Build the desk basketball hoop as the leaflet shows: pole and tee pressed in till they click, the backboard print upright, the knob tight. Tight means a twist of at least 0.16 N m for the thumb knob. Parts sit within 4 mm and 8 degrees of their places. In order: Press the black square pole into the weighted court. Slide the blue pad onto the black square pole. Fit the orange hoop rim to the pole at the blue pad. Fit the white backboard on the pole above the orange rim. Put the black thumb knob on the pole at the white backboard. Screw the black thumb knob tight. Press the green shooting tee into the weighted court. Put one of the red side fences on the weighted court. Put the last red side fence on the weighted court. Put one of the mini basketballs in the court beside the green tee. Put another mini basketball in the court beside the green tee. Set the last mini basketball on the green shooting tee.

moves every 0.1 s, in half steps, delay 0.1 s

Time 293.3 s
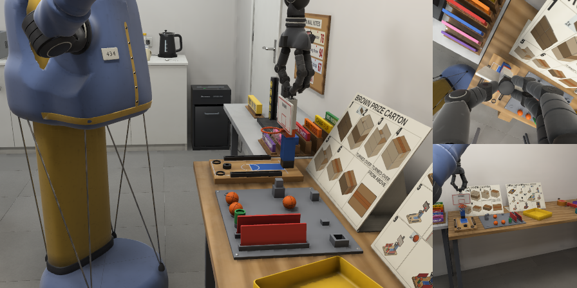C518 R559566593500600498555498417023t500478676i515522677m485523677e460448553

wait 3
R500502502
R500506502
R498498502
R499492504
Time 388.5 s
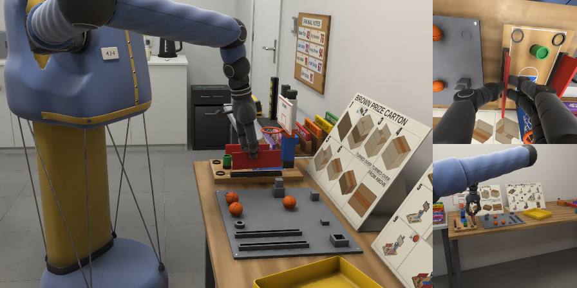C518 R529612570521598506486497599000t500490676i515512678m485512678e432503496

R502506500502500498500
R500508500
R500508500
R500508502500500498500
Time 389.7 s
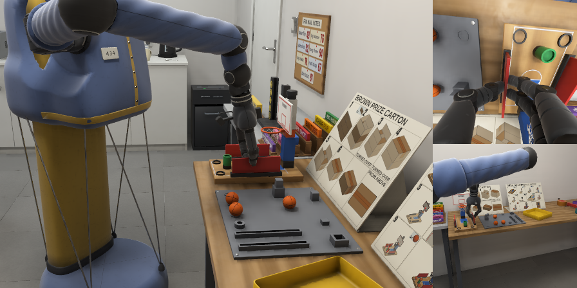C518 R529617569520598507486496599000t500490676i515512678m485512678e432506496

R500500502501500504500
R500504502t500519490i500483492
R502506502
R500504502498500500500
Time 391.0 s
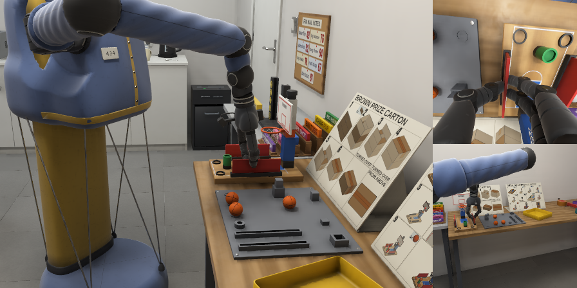C518 R529618569518598507486495599000t500489676i515512677m485512678e434507497

R498492502t500498500i500502500m500502500
R498488502t500497500i500503500m500503500
R494472499498498500500t500497500i500504500m500504500
R491456493498494500500t500488500i500511500m500510500
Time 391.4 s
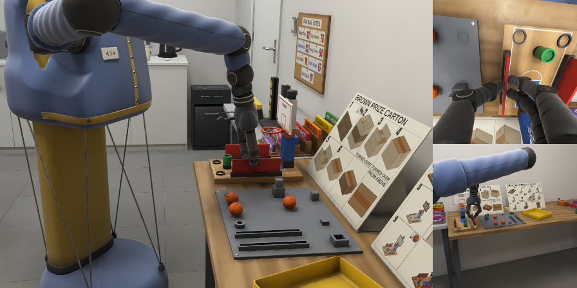C518 R529617569518598507486495599006t500486676i515515678m485514678e434506497

R486458476496476501500t500481500i500518500m500518500
R482468456494456503500t500482500m500516500
R480480446495444505500i500510500e466478489
R480488442493440505500e470480490
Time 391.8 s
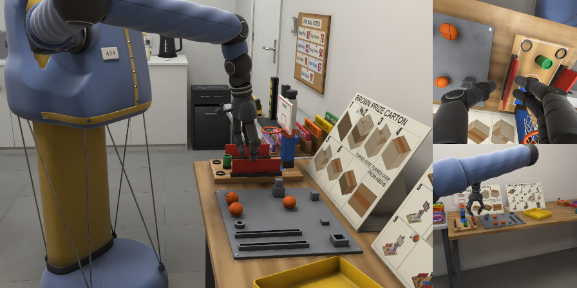C518 R526609563516598507468498595039t500469677i515530678m485530678e428501495

R482494444492440503500m500502500e475484491
R482498444492440503500
R480502444492440503500
R480506444490442503500
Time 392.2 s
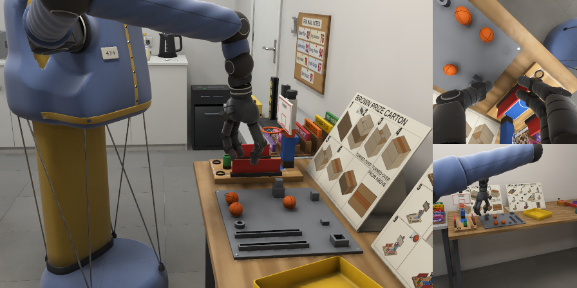C518 R522608550509599508429501571048t500464677i515534678m485534678e422497493

R481510448490444503500
R483512452492446503500e492490499
R485512454492448503500e494490501
R484514458492450503500e496494501
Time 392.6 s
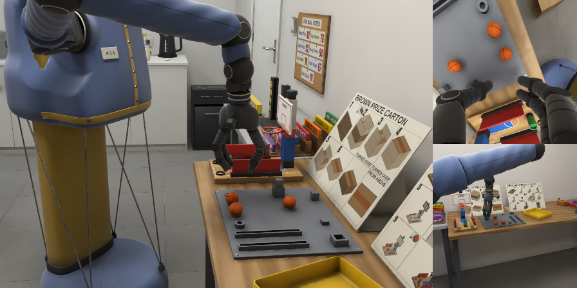C518 R518611538504600506406502534048t500464677i515535678m485534678e419494492

R484520460492450503500e496498499
R486520462494454501500e496500499
R488524471494466501500
R492526483496478501500
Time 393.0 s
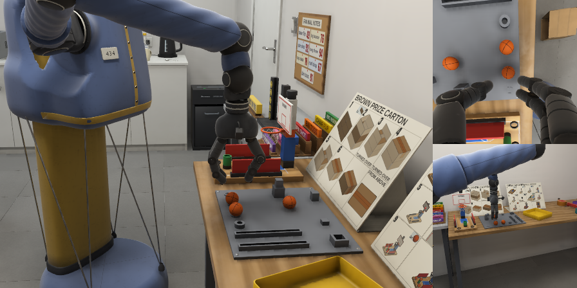C518 R515615528501600502400501498048t500464677i515535678m485534678e418493492

R497516494498490500500
R498504500498498500500
hold
hold
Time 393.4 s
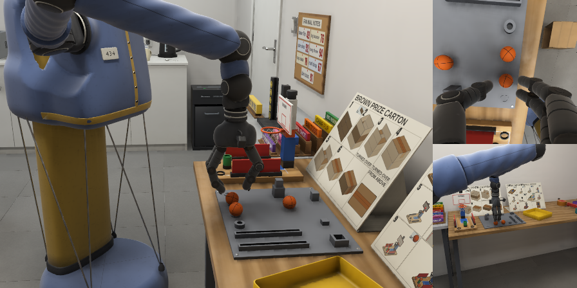C518 R514620526500600501401500487048t500464677i515535678m485535678e418494492

R500516502
R500534502
R499540504
R499534504
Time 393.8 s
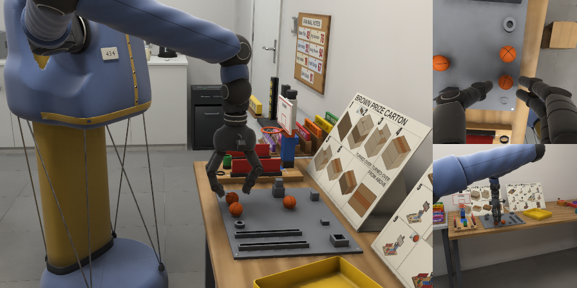C518 R514623526500600500401500487048t500464677i515535678m485535678e419497492

R498518502
hold
hold
hold
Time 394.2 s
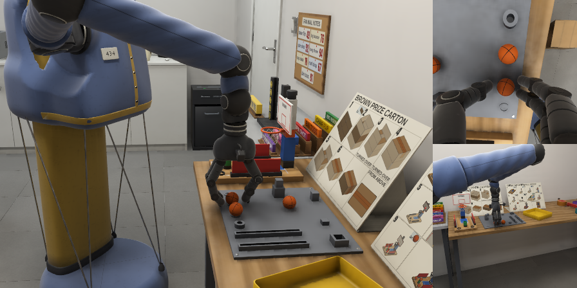C518 R514629526500600500401500487048t500464677i515535678m485535678e420500491

Rt500504500i500496500m500495500
Rt500512500i500488500m500488500
hold
Rt500503499i500498499m500497499
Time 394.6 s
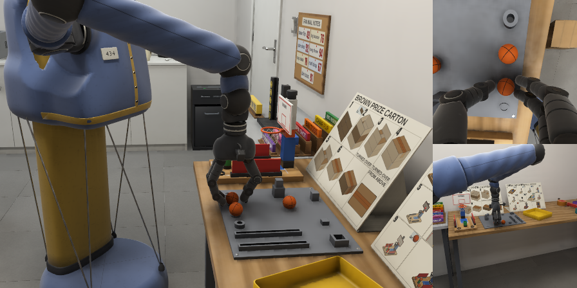C518 R514628526500600500401500487033t500472677i515528678m485527678e420500491

Rt500509497i500494498m500493498
Rt500516494i500489497m500487496
R501494504t500516494i500488497m500487496
R499472508t500516495i500488497m500486496
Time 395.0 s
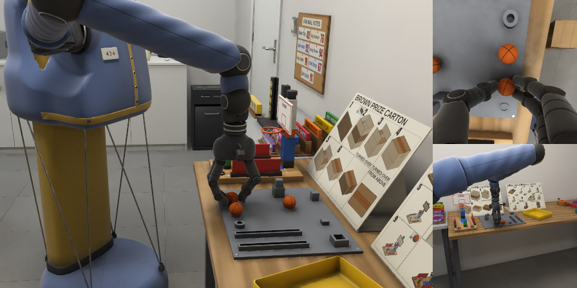C518 R514628526500600500401500487026t500476676i515524677m485524678e420500491

R496448517
R493428537t500515495e497462508
R491422562m500487496e504458514
R490436584t500514495e512468514
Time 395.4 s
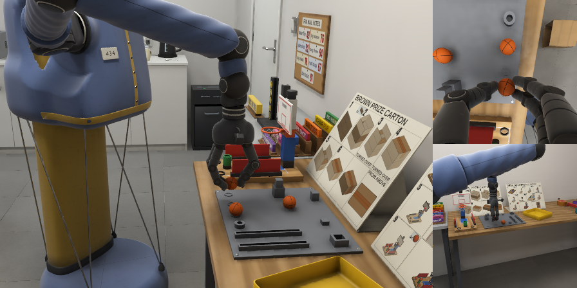C518 R513617531501600500401501488026t500476676i515524677m485524678e418494492

R486458601i500489497m500488496e525478519
R485478609t500513496i500490497e535484521
R486486613m500489497
R484492613t500512496
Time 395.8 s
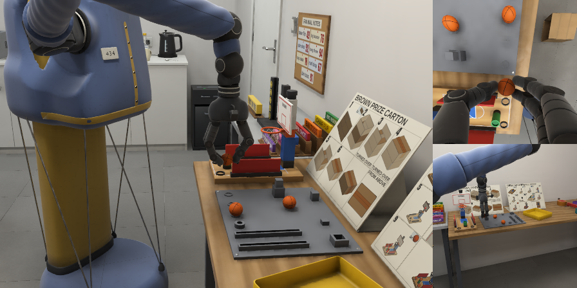C518 R510609553501600499401501488026t500476676i515524678m485524678e423487496

R484496613i500491497
R485500607m500490497
R485502605t500511496e555500533
R485510597e553502533
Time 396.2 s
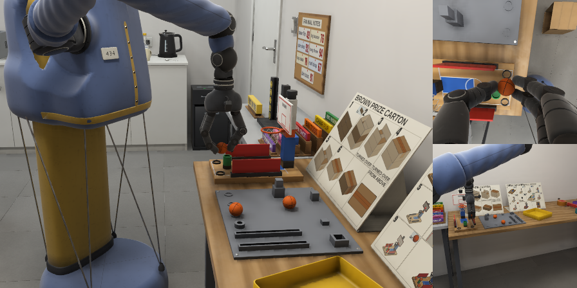C518 R506609576501600499401501488026t500476676i515524677m485524678e434486502

R487516591e553512531
R488530574e550526527
R492542558e543532520
R493546535
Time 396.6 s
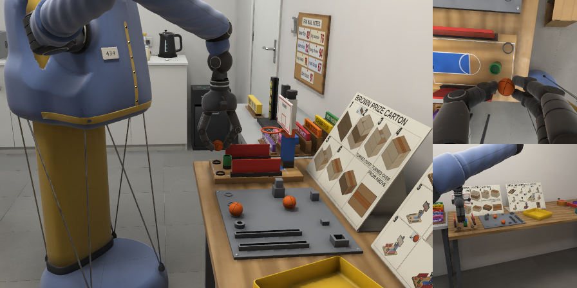C518 R504614594501600499401500487026t500476676i515524677m485524678e447488510

R495540519
R497534508
R499528504
R500514502
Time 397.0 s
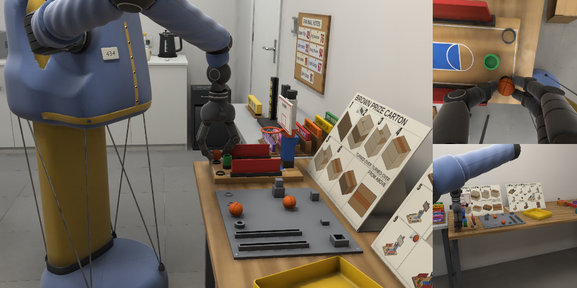C518 R503624597500600500401500487026t500476676i515524677m485524678e453494512

R500504502
hold
hold
R498496502t500508497i500493498m500493498
R498494502t500503499i500498499m500497499
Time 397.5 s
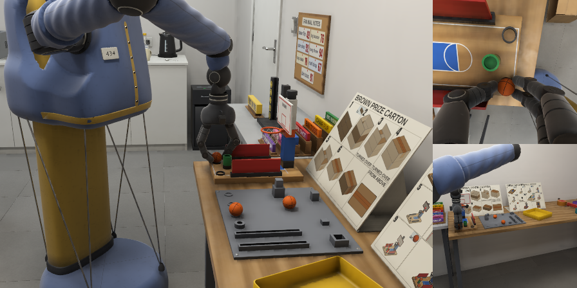C518 R503625597500600500401500487026t500475676i515524677m485524678e453496512

R500492502t500499500i500501500m500501500
R500488502t500498500i500502500m500502500
R500468500t500497500i500503500m500503500
R505450493t500496500i500504500m500504500
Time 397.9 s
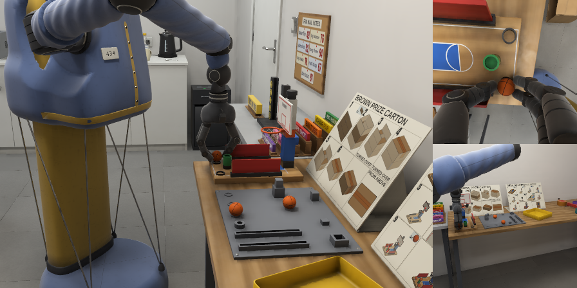C518 R503623597500600500401500487031t500473676i515526678m485526678e453495512

R524446466t500492500i500508500m500508500e470466488
R543454435e461472479
R555468416e463484479
R558478409t500498500
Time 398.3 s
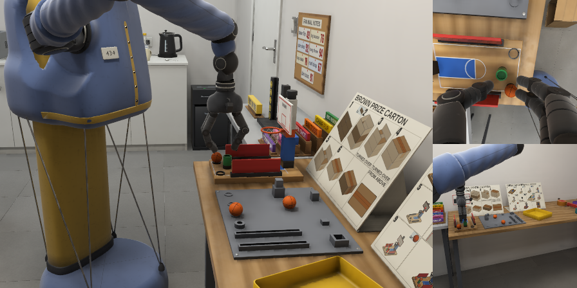C518 R510613587501600500401501487046t500465676i515533678m485534678e447488510

R558482411
R556484413
R558486411e489498493
R558488411e496498499
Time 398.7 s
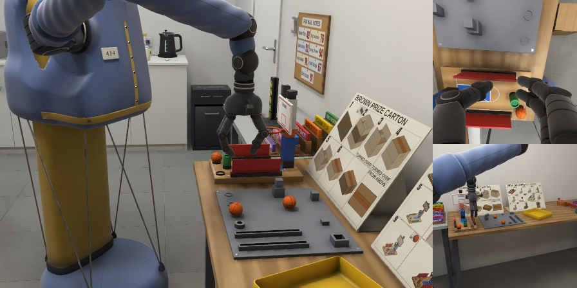C518 R523609567500600501401500487048t500464676i515534678m485534678e441488506

R558492413e500502500
R555496416
R555502416
R552508422
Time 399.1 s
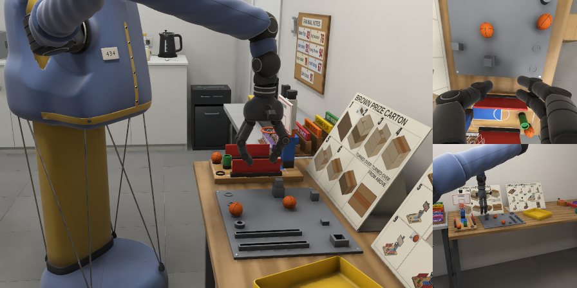C518 R535609547500600501401500487048t500464676i515534678m485535678e441487506

R548514427
R547520429
R545526433e530524512
R542528438
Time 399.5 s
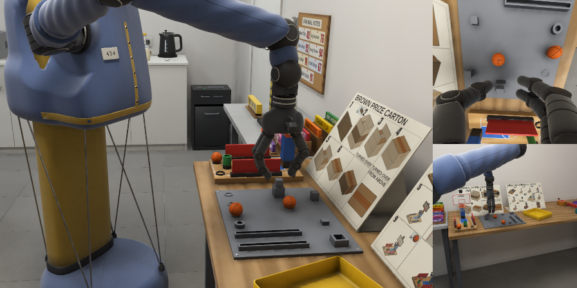C518 R546613531499600501401500487048t500464676i515534678m485535678e444491507

R530528455
R515532476
R505518491
R502502500
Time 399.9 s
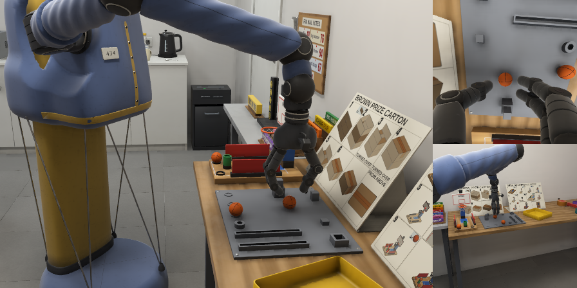C518 R552620521500600501401500487048t500464676i515534678m485535678e449496509

hold
R499498504498500500500
R499502504
R501516504
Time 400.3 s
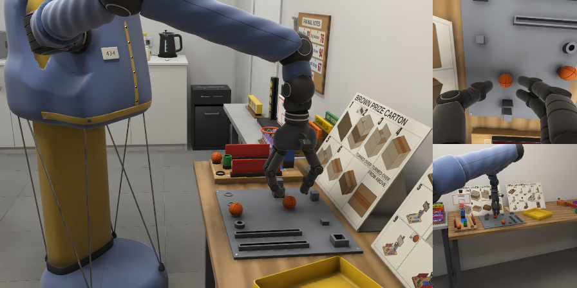C518 R552620521500600500401500487048t500464676i515534678m485535678e449496509

R499532504
R499538504
R498534502
R499518504
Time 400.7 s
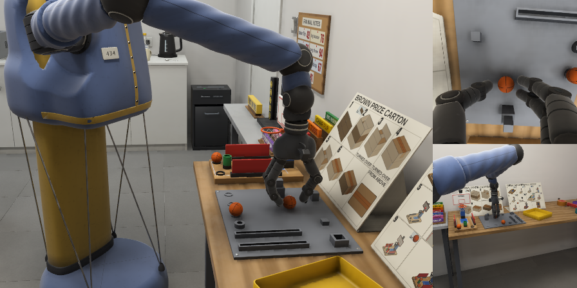C518 R552627522500600500401500488048t500464676i515534678m485535678e451500509

R499504504
hold
hold
Rt500504500i500497500m500496500
Rt500512500i500489500m500488500
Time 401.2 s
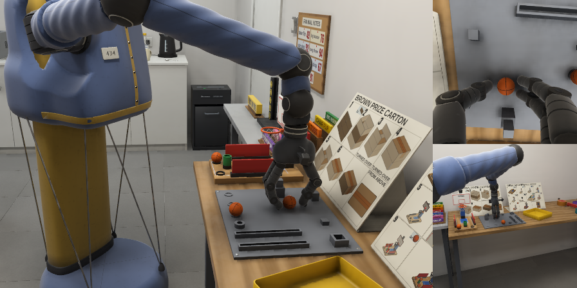C518 R552629522500600500401500487048t500464676i515534678m485534678e451502509

Rm500488500
Rt500503499i500498500m500497499
Rt500509497i500493498m500493498
Rt500517494i500487496m500488496
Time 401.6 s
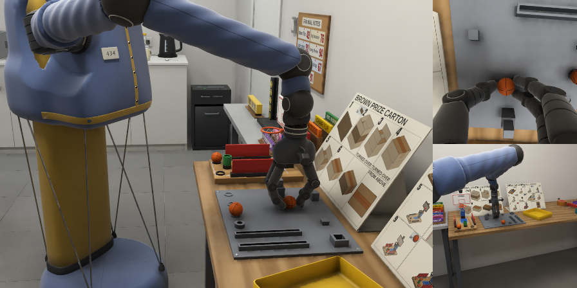C518 R552629522500600500401500487030t500473676i515526678m485525678e451502509

R498494502t500520493i500484495m500485495
R489476506
R477452511498500500500i500484495m500485495
R456434518t500517494i500485496m500486496e466458487
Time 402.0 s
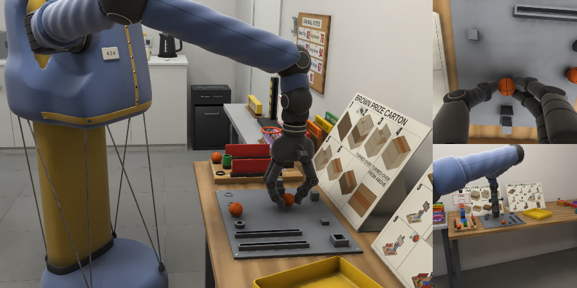C518 R550626522500600500401500488025t500476676i515525677m485523677e450501508

R435426529t500516494i500486496m500487496
R425434543t500515494
R424448559t500515495i500487496m500488496
R430468577t500514495
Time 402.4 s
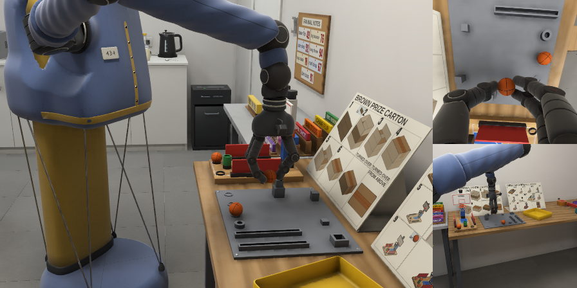C518 R536612529501600499401501487026t500476676i515525678m485523677e438490503

R438484590m500489497e483488494
R439494597i500488496e492490499
R439494597t500513495e496496499
R437494596e498502498
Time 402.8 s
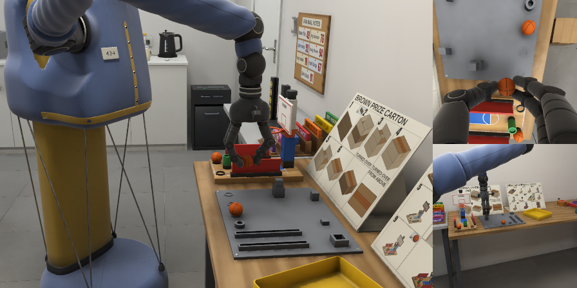C518 R523609548501600498401500487026t500476676i515525678m485523678e432486501

R439496595e505500503
R440502593e511502507
R447512582e515508506
R464536558e521526503
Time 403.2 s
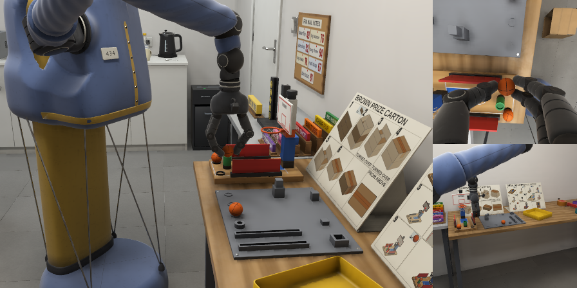C518 R510609567501600498401500487026t500476676i515525677m485523678e433485502

R482554531e520540497
R494556513e515542494
R499546504e512534496
R498536502
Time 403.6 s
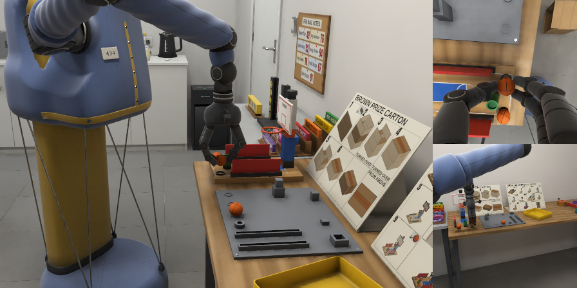C518 R506620573500600499401500487026t500476676i515525677m485523678e437491503

R498528502
R499514504
hold
R498498502
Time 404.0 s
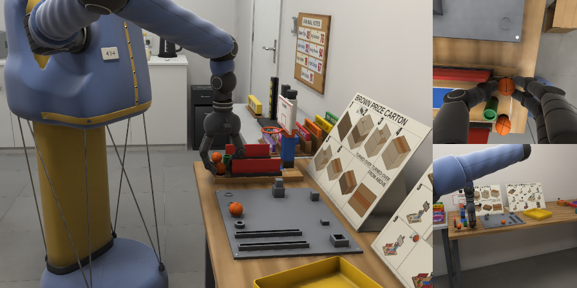C518 R506625573500600499401500487026t500476676i515525677m485523678e439495502

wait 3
R500496502t500507498i500494499m500495499
R500494502t500499500i500499500m500499500
R500492502t500498500i500501500m500501500
R499486504t500498500i500503500m500503500
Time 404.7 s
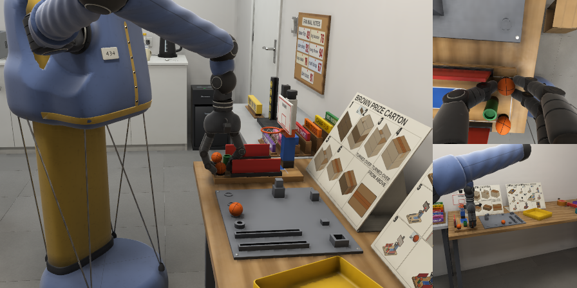C518 R506625573500600499401500487028t500474676i515525678m485524678e439495502

R497468505t500497500i500504500m500504500
R494448499t500492500i500508500m500509500
R484442474m500508500
R480444446m500506500e438472474
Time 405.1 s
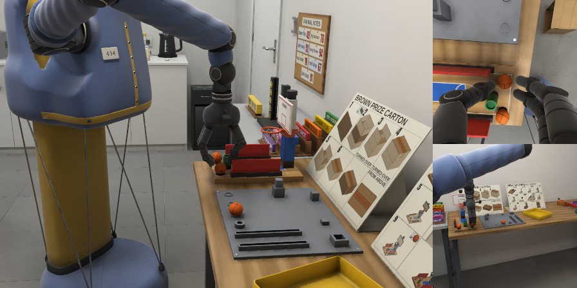C518 R505617572500600499401500487041t500468676i515531678m485530678e437492502

R497460420t500498500e438482472
R519476402e448494475
R530486395500500502500e459502480
R531486393e463502483
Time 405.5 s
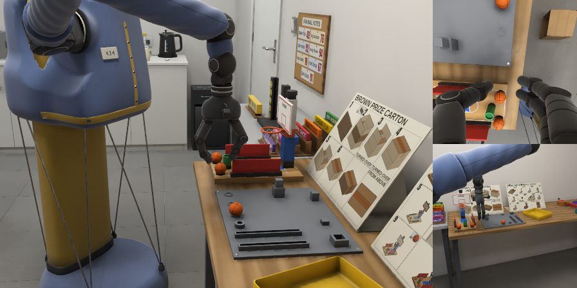C518 R506610554500600500401500487047t500465676i515534678m485534678e424487497

R528488395500500500500e470504486
R524494400e476508487
R521506404e484514488
R517520409e490520489
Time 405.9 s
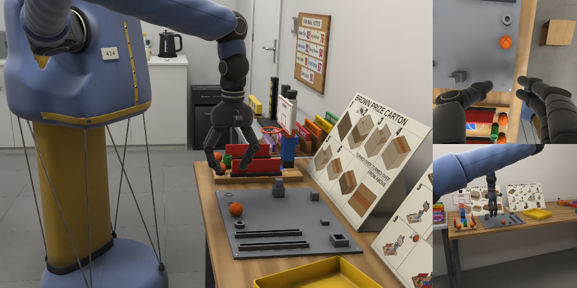C518 R512609530499600501401499487047t500465676i515534678m485534678e417487493

R515530417e495524491
R512536426498500498500
R509536450
R504534471
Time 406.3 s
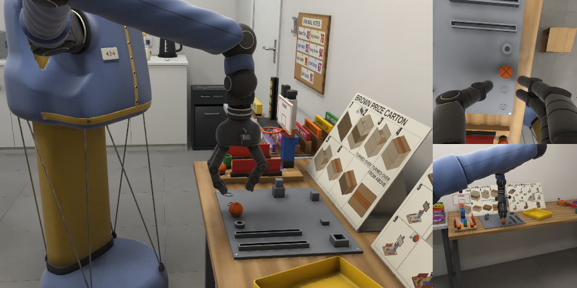C518 R515616512499600501401499487047t500465676i515534678m485534678e415492492

R501518490
hold
R499496504
R499498504
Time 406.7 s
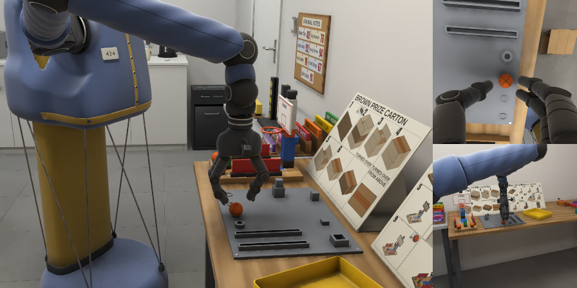C518 R516620510500600501401500487047t500465676i515534678m485534678e416495491

hold
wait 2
R501498504
hold
hold
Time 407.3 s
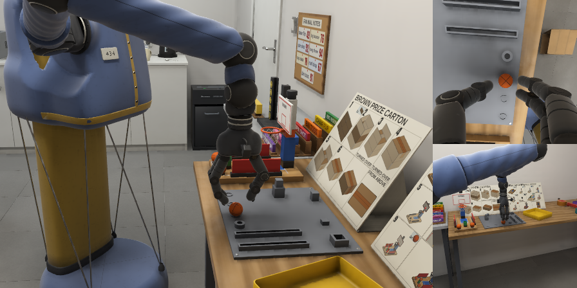C518 R516620510500600500401500487047t500465676i515534678m485534678e416495491

hold
R498514502
R498532502
R498536502
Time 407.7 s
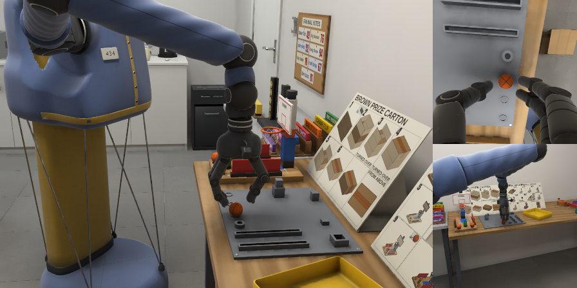C518 R516623510500600500401500487047t500465676i515534678m485534678e416496491

R500530502
R498516502
hold
hold
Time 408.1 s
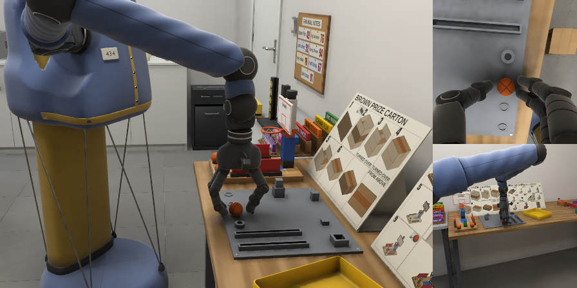C518 R515628510500600500401500487047t500465676i515534678m485534678e417500490

R500496502
Rt500503500i500496500m500496500
Rt500511500i500488500m500488500
Rt500511500
Rt500505499i500496499m500496499
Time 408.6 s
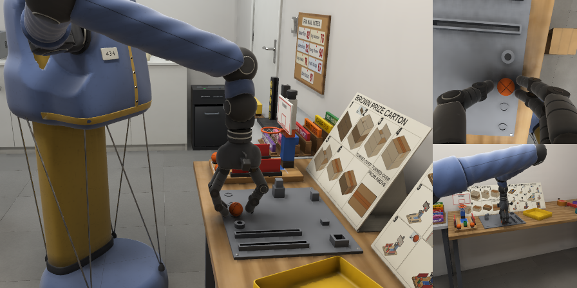C518 R516628510500600500401500487039t500469676i515530678m485530678e417500490

Rt500511496i500491497m500491497
Rt500519493i500486495m500485495
R499494504t500519493i500485496m500484495
R499476508
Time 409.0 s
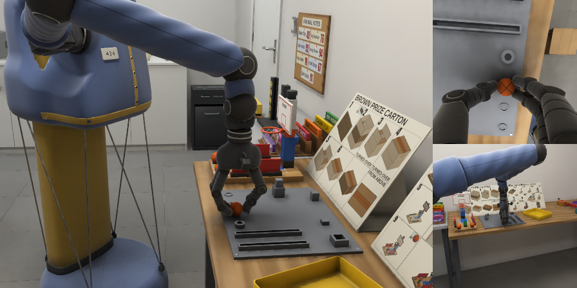C518 R516628510500600500401500487026t500475675i515524677m485524677e417500490

R499454518t500518493m500484495e497476505
R496436541m500485495e499466508
R495432563t500517494i500487496m500486496e503468510
R496440583e512472512
